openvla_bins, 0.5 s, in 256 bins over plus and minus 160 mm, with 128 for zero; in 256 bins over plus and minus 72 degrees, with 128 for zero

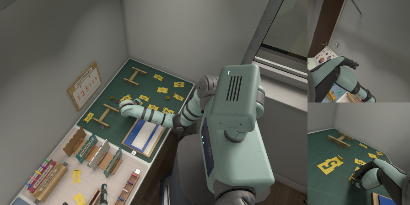R -117 24 1397, -22 36 91, 68 -61 40, 0, tips 13 33 104, 20 45 105, 6 45 105. L -170 236 575, -46 -55 70, 88 -39 27, 81, tips 13 10 103, 18 -89 104, 3 -89 105. Base. Camera 1196, 0 -55 -83

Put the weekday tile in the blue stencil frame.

128 115 108 128 128 128 0 128 128 128 128 128 128 128 128 128 128 128 128 128 128 128 255 128 128 128 128 128 128 128 128 128 128 128 128
